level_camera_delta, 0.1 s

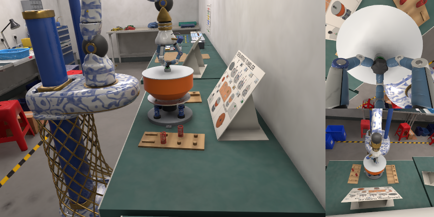R 4 256 1056, 0 100 0, -99 0 -17, 30, tips 0 -24 132, 21 12 131, -18 11 132. Base. Camera 506, -2 40 91, 100 6 0

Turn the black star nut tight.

R501499501500480500501t500499500i501500500m499500500 B500500500
